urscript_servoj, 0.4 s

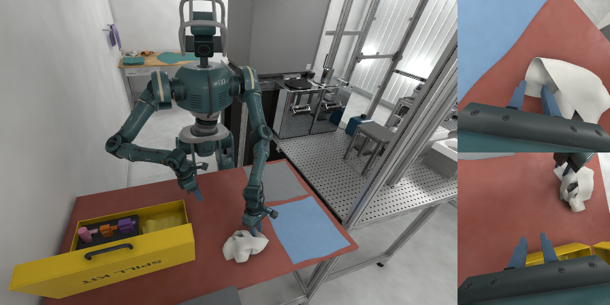R joints 45 42 -55 107 64 -78 -40, 458 -128 139, 16 34 -93, 98 1 18, 27. L joints 60 -2 -69 31 43 -69 66, 619 86 19, 22 11 -97, 49 -87 1, 31. Torso joints 480. Base. Camera 1078 -215 843, -76 26 -60, 30 95 4
servoj([0.7854, 0.7315, -0.9669, 1.8672, 1.1211, -1.3583, -0.6956]) # right
rq_move(192) # right
servoj([1.0503, -0.0324, -1.2025, 0.5485, 0.7504, -1.1983, 1.1450]) # left
rq_move(184) # left
set_torso([0.480])
set_base([0.000, 0.000, 0.0000])

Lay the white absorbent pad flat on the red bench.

servoj([1.0515, -0.0481, -1.2011, 0.5179, 0.7498, -1.1843, 1.1358]) # left
set_base([0.000, 0.000, -0.0002])
